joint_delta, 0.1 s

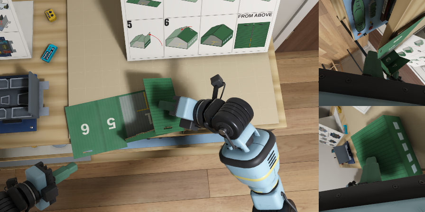R joints 63 36 -11 105 -109 83 -128, 585 -243 112, 46 60 -65, -19 -65 -73, 0. L joints 79 44 -69 116 -120 38 -58, 496 36 18, 35 -76 -56, 68 -21 71, 0. Torso joints 361. Base. Camera 380 -163 991, 23 -8 -97, -24 -97 2

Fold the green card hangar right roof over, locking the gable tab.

R499499498498498500499501 L473532483474486420403500
